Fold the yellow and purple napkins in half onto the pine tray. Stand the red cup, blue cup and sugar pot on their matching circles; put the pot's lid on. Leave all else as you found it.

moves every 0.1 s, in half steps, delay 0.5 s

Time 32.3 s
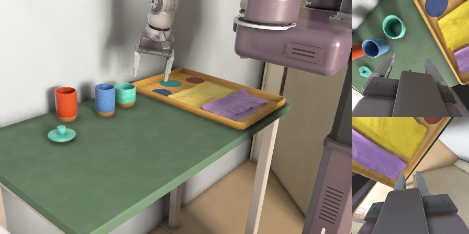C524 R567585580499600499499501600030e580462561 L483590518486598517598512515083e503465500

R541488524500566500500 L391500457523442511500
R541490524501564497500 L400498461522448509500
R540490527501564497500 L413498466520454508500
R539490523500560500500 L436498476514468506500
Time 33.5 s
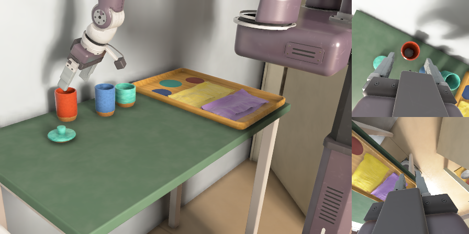C524 R589580595499600499596501527030e597459568 L432591499453586521540500592083e481475478

hold
hold
L497506499
L492518502
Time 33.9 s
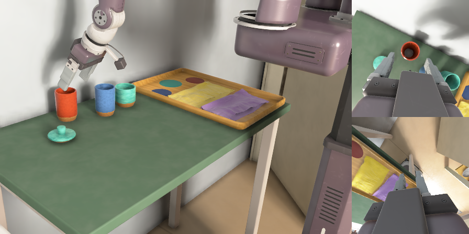C524 R590580596500600500597500524030e597459568 L433591500453586521540500592083e481476478

L483534506
L474546511
L471554513
L471556513
L476548510
L481536507
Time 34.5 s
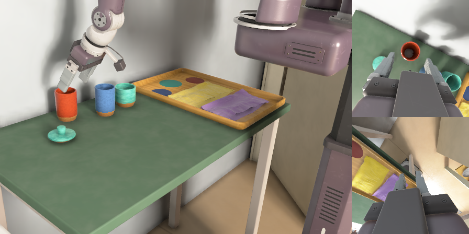C524 R590580596500600500597500524030e597459568 L432593500453586521540500592083e480478479

L488522504
L492510502
L498504501
hold
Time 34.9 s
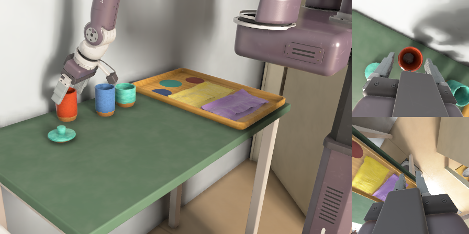C524 R590580596500600500597500524030e597459568 L425606503453586521540500592083e476492480

L502498499
L501496497498500501471
hold
L502498499500500500500
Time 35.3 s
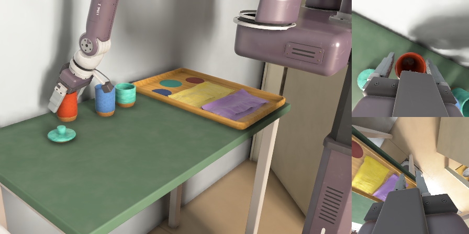C524 R590580596500600500597500524030e597459568 L423610504453586521540500592083e476497481

hold
hold
hold
L502490499
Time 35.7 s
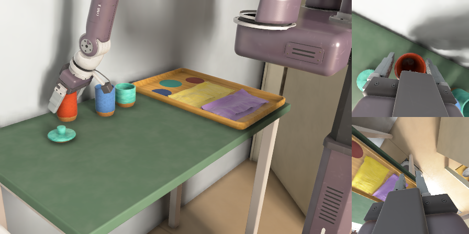C524 R590580596500600500597500524030e597459568 L423610504453586521540500592083e476497481

L502476499
L504452503
L510430506500502500500
L516412514500504500500
L524404521500508500500
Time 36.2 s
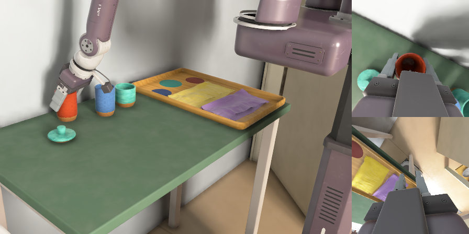C524 R590580596500600500597500524030e597459568 L423610504453586520540500592063e476496481

L536412536500510500500
L549428547500514500500
L562452560500518500500
L572474571500522500500
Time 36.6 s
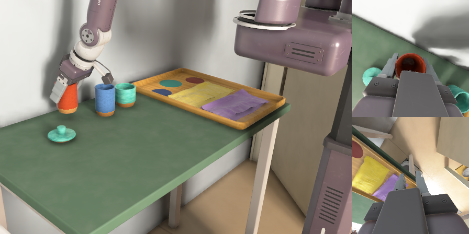C524 R590580596500600500597500524030e597459568 L423602504453586521540500592063e477488481

L578490579500524500500
L583496584502526499500
L587498584502528499500
L587498584502528499500
